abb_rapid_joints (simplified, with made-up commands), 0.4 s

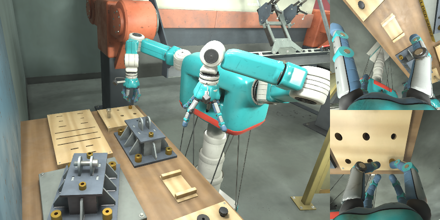R joints 74 87 -68 131 -83 82 25, 345 -323 63, -1 0 -100, -82 -58 0, 32, tips 0 -23 123, 23 0 123, 0 23 123, -22 0 123. L joints 107 74 -77 103 -65 98 52, 428 277 240, 1 -1 -100, 100 -4 1, 126, tips 0 71 123, 95 0 110, 0 -72 123, -90 0 114. Torso joints 399. Base. Camera 992 788 616, -56 -71 -43, -80 60 7
T_ROB_R: MoveAbsJ [73.7,87.3,-68.4,131.3,-83.4,82.3,25.4], v10, fine, tool0;
T_ROB_R: g_MoveTo 32.2;
T_ROB_R: Set_thumb [0.0,-23.0,123.1];
T_ROB_R: Set_index [22.8,0.0,123.3];
T_ROB_R: Set_middle [0.0,22.6,123.1];
T_ROB_R: Set_ring [-22.5,0.0,123.3];
T_ROB_L: MoveAbsJ [106.8,74.1,-76.6,103.2,-64.8,98.4,51.8], v10, fine, tool0;
T_ROB_L: g_MoveTo 126.1;
T_ROB_L: Set_thumb [0.0,71.4,123.1];
T_ROB_L: Set_index [94.9,0.0,109.8];
T_ROB_L: Set_middle [0.0,-71.8,123.0];
T_ROB_L: Set_ring [-89.9,0.0,113.9];
Set_torso [399.3];
Set_base [0.0,0.0,0.0];

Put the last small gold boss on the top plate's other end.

T_ROB_R: MoveAbsJ [69.4,90.9,-69.6,132.0,-86.2,78.8,21.7], v100, fine, tool0;
T_ROB_R: g_MoveTo 32.5;
T_ROB_R: Set_index [22.9,0.0,123.4];
T_ROB_R: Set_middle [0.0,23.0,122.9];
T_ROB_R: Set_ring [-23.5,0.0,123.1];
T_ROB_L: Set_thumb [0.0,72.3,123.1];
T_ROB_L: Set_index [97.2,0.0,107.5];
T_ROB_L: Set_middle [0.0,-72.5,123.6];
T_ROB_L: Set_ring [-93.5,0.0,110.3];
